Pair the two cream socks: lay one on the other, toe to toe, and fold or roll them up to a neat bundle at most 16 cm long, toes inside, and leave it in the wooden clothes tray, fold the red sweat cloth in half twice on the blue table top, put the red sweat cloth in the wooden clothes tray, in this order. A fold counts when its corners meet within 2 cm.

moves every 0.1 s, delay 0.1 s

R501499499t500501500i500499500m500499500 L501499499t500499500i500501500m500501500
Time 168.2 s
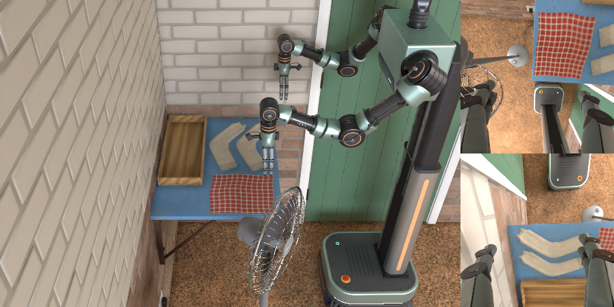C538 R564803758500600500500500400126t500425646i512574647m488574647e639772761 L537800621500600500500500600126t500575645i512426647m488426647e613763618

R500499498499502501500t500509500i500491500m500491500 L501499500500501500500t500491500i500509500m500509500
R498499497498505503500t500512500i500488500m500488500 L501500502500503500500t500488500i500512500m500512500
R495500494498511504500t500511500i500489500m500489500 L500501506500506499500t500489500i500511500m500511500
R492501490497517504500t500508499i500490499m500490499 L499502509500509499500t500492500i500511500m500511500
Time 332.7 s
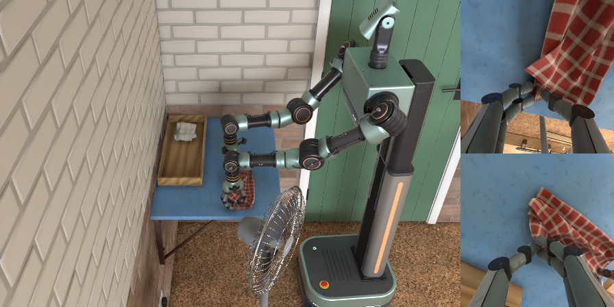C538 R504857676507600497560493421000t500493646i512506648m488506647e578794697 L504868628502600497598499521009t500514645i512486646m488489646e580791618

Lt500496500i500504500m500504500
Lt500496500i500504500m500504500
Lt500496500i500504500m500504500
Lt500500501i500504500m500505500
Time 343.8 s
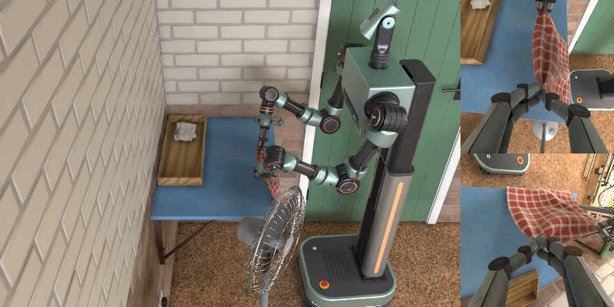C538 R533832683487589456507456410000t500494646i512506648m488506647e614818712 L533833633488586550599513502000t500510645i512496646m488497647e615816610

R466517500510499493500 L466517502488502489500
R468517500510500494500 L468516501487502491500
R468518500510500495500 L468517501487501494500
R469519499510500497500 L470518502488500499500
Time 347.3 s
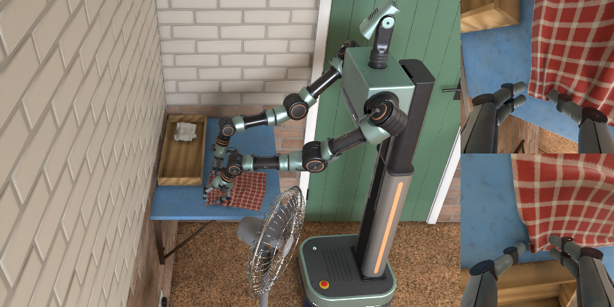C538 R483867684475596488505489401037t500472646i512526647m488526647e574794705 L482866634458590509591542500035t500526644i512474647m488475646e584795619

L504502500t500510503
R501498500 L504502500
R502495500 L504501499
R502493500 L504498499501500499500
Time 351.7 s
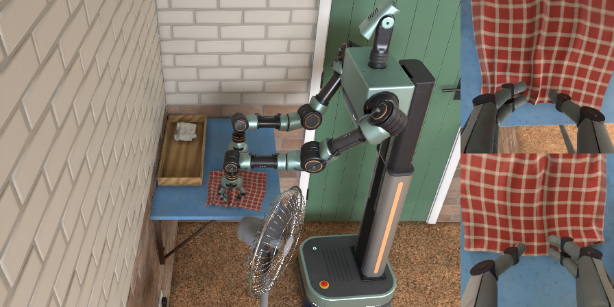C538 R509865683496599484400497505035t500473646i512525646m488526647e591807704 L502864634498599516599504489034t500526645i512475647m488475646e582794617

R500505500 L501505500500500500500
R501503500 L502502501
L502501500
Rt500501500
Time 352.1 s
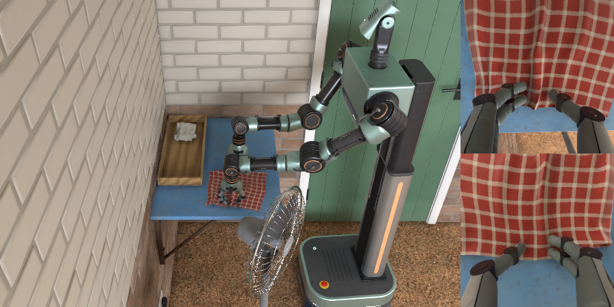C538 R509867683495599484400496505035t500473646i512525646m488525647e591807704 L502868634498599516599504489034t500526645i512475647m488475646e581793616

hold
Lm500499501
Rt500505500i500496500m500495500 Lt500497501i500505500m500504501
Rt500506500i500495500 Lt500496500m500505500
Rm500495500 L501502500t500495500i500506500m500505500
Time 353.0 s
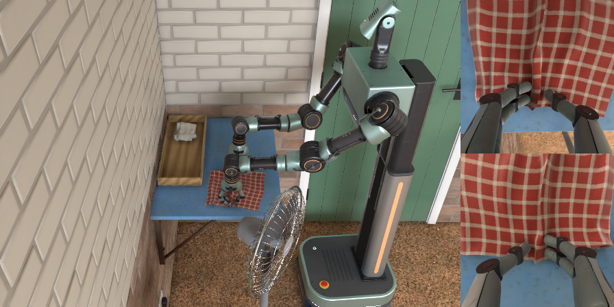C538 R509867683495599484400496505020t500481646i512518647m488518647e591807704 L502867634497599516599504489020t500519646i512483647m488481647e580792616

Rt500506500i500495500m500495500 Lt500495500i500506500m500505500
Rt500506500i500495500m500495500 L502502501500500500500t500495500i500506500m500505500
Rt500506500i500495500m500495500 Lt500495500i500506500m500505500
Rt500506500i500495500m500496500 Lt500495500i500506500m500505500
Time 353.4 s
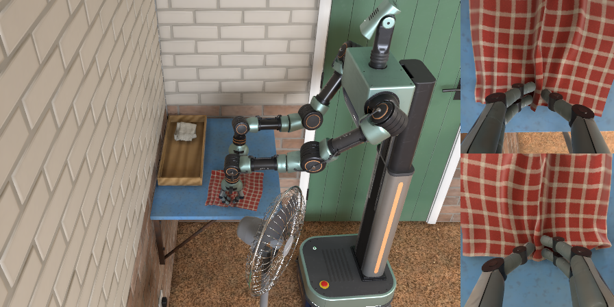C538 R509868683494599484400495506008t500488646i512513647m488513646e591807704 L502868634497599516599505489009t500514646i512490647m488486647e581793616

Rt500506500i500495500m500496500 Lt500495500i500506500m500505500
Rt500506499i500494499m500495500 L503502500t500495500i500506500m500505500
Rt500507499i500494499m500495500 Lt500495500i500506499m500505500
Rt500507499i500494500m500495500 Lt500494500i500505499m500505500
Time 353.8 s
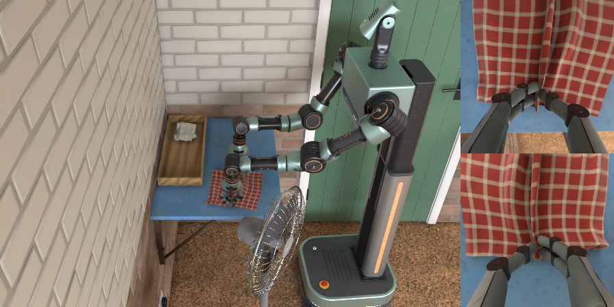C538 R509867683494599484400495506000t500492646i512508647m488510647e591807704 L502867634497599516599505489000t500509646i512495648m488491647e581793616

Rt500502499i500495500m500500499 Lt500496499m500505500
Ri500494500 Lt500499499m500506500
Rt500506498i500496498m500496499 Lm500507499
Rt500510496i500494496m500492498 Lm500507499
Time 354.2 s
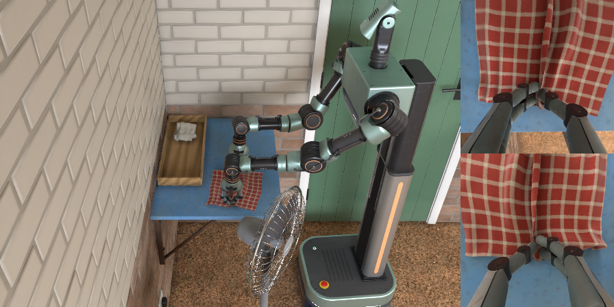C538 R509867683494599484400495506000t500492646i512506648m488511646e591807704 L501867634497599516599505489000t500510647i512496648m488494647e581793616

Rt500514494i500491495m500490497 Lt500492497i500506497m500504498
Rt500514493i500490495m500489496 Lt500487495i500509496m500506497
Ri500489495 Lt500484493i500511494m500508495
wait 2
Lt500487494
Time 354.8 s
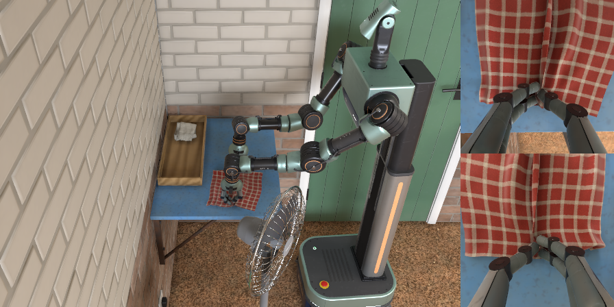C538 R509867683494599484400494506000t500495646i512507647m488509646e591807704 L502867634497599516599505489000t500508646i512496648m488494646e581793616

hold
R502501501 L502501500
R502497501 L503497500
R502491501 L503491500
R501482501499499500500t500511495i500490496m500492497 L501482499t500488495i500511496m500508497
R498475500499499501500t500507497i500493497m500498499 L499474499500499501500t500491496i500508496m500505498
R493471500500499503500t500505498i500494498m500501501 L498471500500498502500t500493497i500507497m500504499
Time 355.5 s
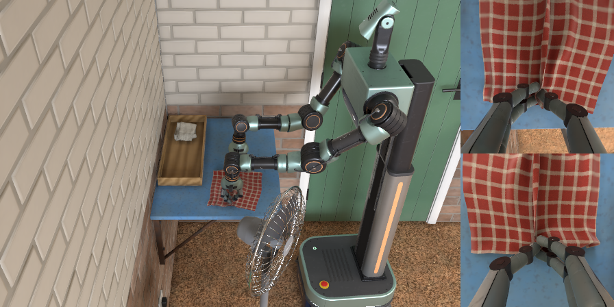C538 R509864683494598484400495505000t500496645i512507647m488503645e592807704 L502864634497599516599505489000t500508646i512496648m488495646e582794617

R488470500501500504500 L495470500500497503500
R484469500502499506500 L492470500500496503500
R481469500502499507500 L490469500500495504500
R479470500502499508500 L490469500500495505500
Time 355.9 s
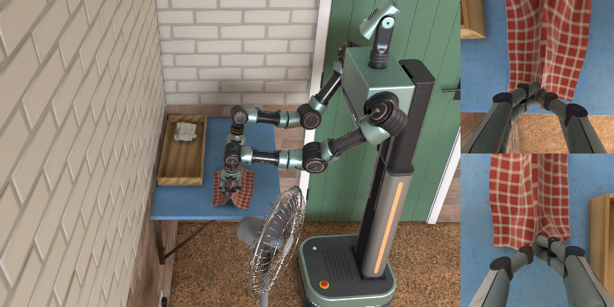C538 R504852683488598485401489504000t500496646i512507648m488505646e589805703 L499852634493598516599508493000t500508646i512496648m488494647e583795618

R479471501501499509500 L488471500500496506500
R479473501501500511500 L484474500500497508500
R479476501501501512500 L481476500501498510500
R480479500501501511500 L481479500501499511500
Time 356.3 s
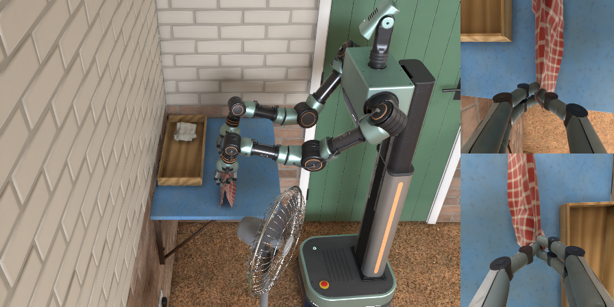C538 R494839683475596486403476503000t500496646i512507648m488505646e585802702 L493840634483597515598518499000t500508646i512496648m488494647e582793619

R482482500501501510500 L483482499500499510500
R488488500500500508500 L488487500500499507500
R494492500500500505500 L493492500500499505500
R498496501 L497495500
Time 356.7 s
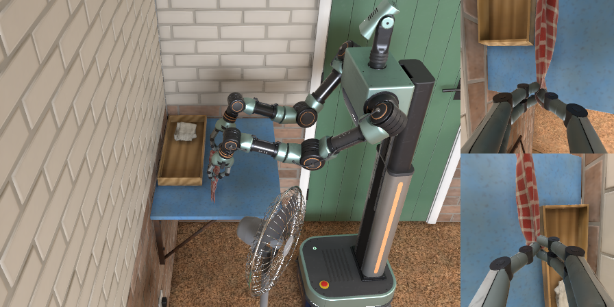C538 R486832683462592487408462503000t500496646i512507648m488505646e584801701 L485832634470594516595530501000t500508646i512496648m488494647e581792620

L501498500
R501499500
hold
hold
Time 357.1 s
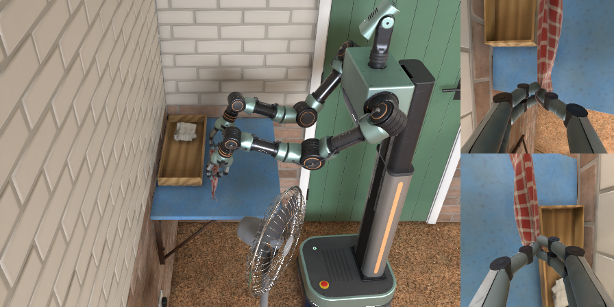C538 R485831684460591488408460503000t500496646i512507648m488505646e584801701 L484831634467593516594533502000t500508646i512496648m488494647e581792620

hold
hold
hold
hold
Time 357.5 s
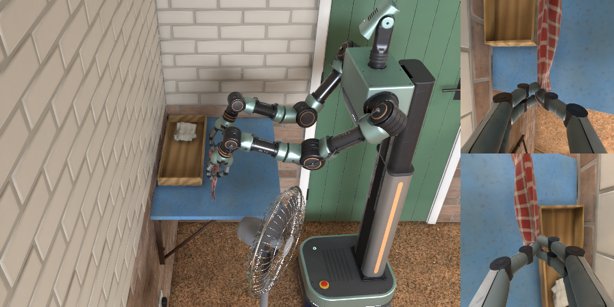C538 R485831684460591488408460503000t500496646i512507648m488505646e584801701 L484831634467593516594533502000t500508646i512496648m488494647e581792620

hold
hold
hold
hold
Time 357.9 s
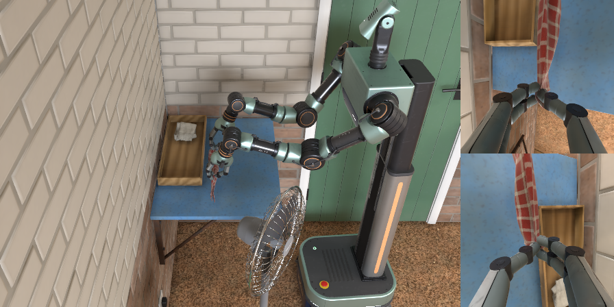C538 R485831684460591488408461503000t500496646i512507648m488505646e584801701 L484831634467593516594533502000t500508646i512496648m488494647e581792620

hold
R502501500500500499500 L502501500501501500500
R504504500499500498500 L504504500502501499500
R506507500499500497500 L507508499503501499500
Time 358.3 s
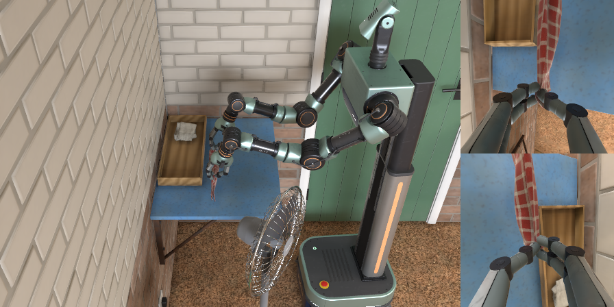C538 R485832683461591488408461503000t500496646i512507648m488505646e584801701 L484832634468593516595533501000t500508646i512496648m488494647e581793620

R508510500499500496500 L509510499503501499500
R511512500498499496500 L511511499504501499500
R515513501497499497500 L514512499505501498500
R520512501494499499500 L520513500506501497500
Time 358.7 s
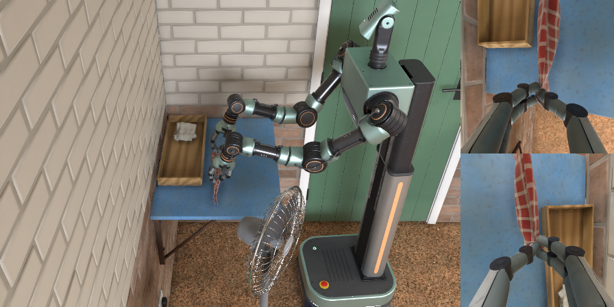C538 R488836683466593485406466504000t500496646i512507648m488505646e585802702 L487836634470593521595531501000t500508646i512496648m488494647e584796618

R524511501492499501500 L525511499506501497500
R528511501490499502500 L528510499507502497500
R530510501490498503500 L529510499508502496500
R530511501490498503500 L529511499508502496500
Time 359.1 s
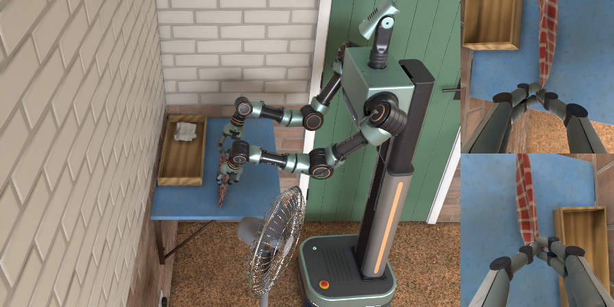C538 R497842683466591475406466506000t500496646i512507648m488505646e594809705 L497842634474592530596527502000t500508646i512496648m488494647e591802616

R530512500491499502500 L529512499507501497500
R529513500493499500500 L530513499506501499500
R529513500495499498500 L530513499506501501500
R530514500498499496500 L530514499505500503500
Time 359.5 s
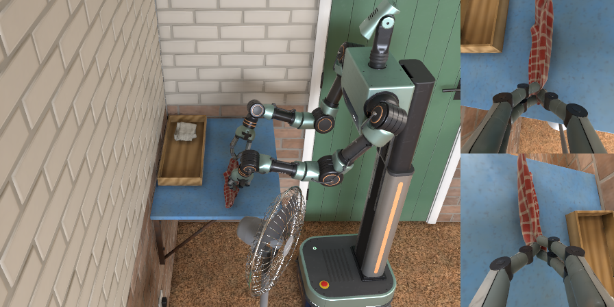C538 R509847683464586463407464509000t500496646i512507648m488505646e608816710 L509847634478589540597523503000t500508646i512496648m488494647e600809613

R530514499499498495500 L530514499505500504500
R529514499499498495500 L530515499504500503500
R527514500500499495500 L528515499503500502500
R525514500500499496500 L525514500501500500500
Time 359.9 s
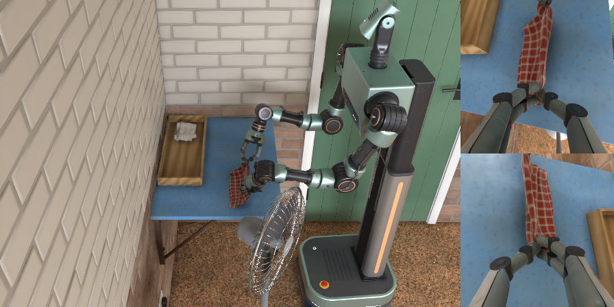C538 R522853683470587460405470507000t500496646i512507648m488505646e618818711 L522853633474585546596527505000t500508646i512496648m488494647e615816612

R523514500500499496500 L524514500500501497500
R521513500500499497500 L521513500500501495500
R520513500500500497500 L519513500499501495500
R519513499500500497500 L519512500499501495500
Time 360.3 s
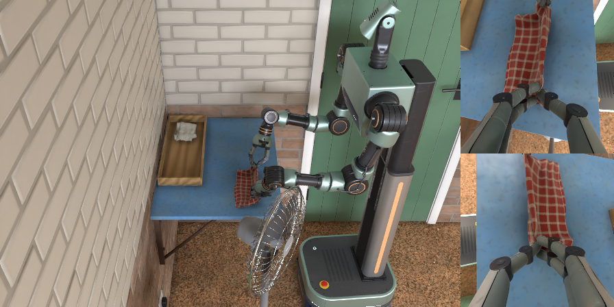C538 R532859683475588460403476506000t500496646i512507648m488505646e625819711 L531859633477585547597524504000t500508646i512496648m488494647e624818611

R517511499500499497500 L518510500499501496500
R513507500 L513508500499501497500
R509505500 L509506500499501498500
R505502500
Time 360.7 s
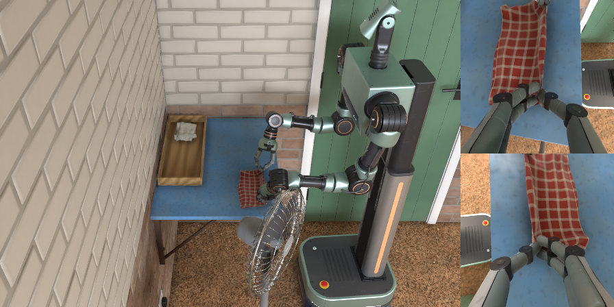C538 R539864683479589460402480506000t500496646i512507648m488505646e630820710 L538864633483587546598518503000t500508646i512496648m488494647e628819612

L502500500
hold
hold
Rt500503499i500496498m500502500 Lt500495498i500504498m500502499
R501498501500500499500t500491500i500506499m500511501 L501498500501500499500t500506499i500493499m500492500
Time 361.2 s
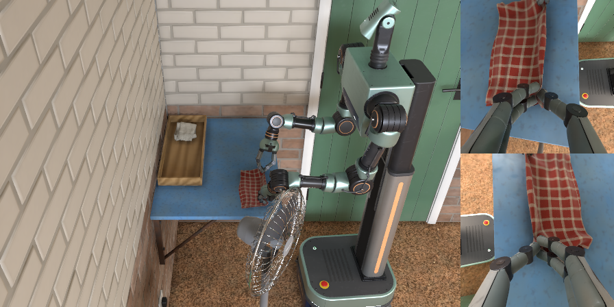C538 R540865683479589460402480506000t500496646i512507648m488505646e631820710 L539865633484588545598517502000t500508646i512496648m488494647e628819612

R501497501t500481500i500518499m500519501 L501496500t500518500i500482499m500481500
R501496500499500500500t500476500i500520499m500522501 L501496500501500499500t500521499i500476499m500480499
R501495500499500500500t500481500i500517500 L500495500501500500500t500517500m500483500
R501495500 L500495500502500500500
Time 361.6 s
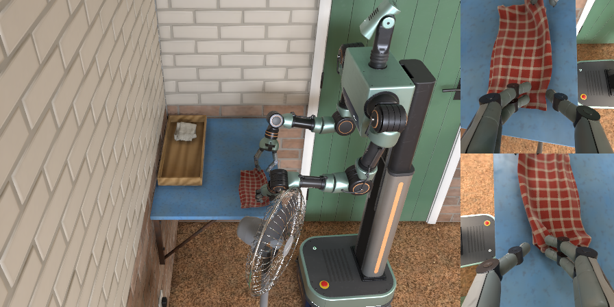C538 R540864683480589459402480506029t500477646i512523647m488523647e631820710 L539864633485587547599516502030t500525646i512479647m488478647e628819612

R500494500499500499500 L501494500502500500500t500503500
R500492499 L501492499503501499500
R499485500499499499500 L499486499
R496479500500499498500 L495479500501501497500
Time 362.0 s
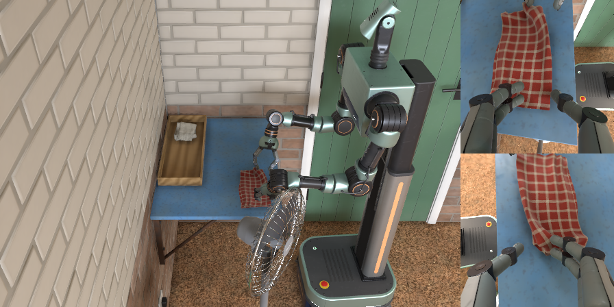C538 R540861683481589458402482506042t500470646i512529647m488529647e630820711 L539861633486586550599515502042t500530646i512471646m488471647e627819610

R486476500502499493500 L486475501497502492500
R475475500505498489500 L475475501492503487500
R466479500508497486500 L466479502488503484500
R465485500510497485500 L464484503485503483500
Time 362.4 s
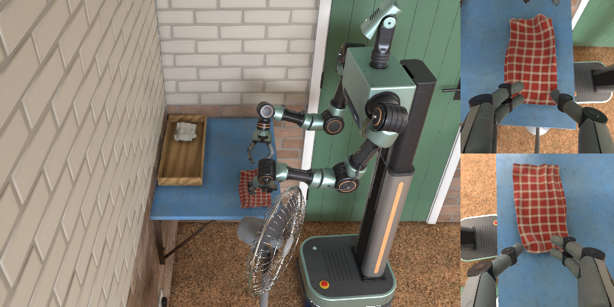C538 R532851683492592462400493503042t500470646i512529647m488529647e617818710 L532852633499590544600502499042t500530646i512471646m488471647e613815611

R469486499510498487500 L469485502485504485500
R478488499509499491500 L478488502486503489500
R488492500507499496500 L488492501489502494500
L496495501494501498500
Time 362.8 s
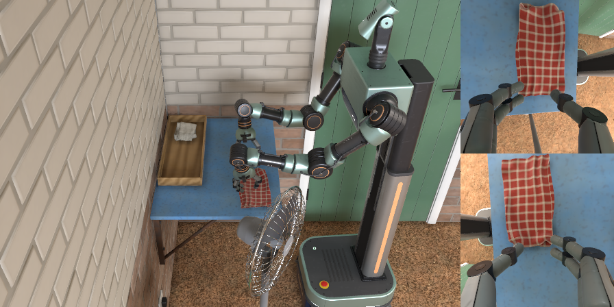C538 R520847683510596475400510500042t500470646i512529647m488529647e594809706 L519847634520595524598481496042t500530646i512471646m488471647e589801616

R501498500501500500500 L501497500
hold
hold
hold
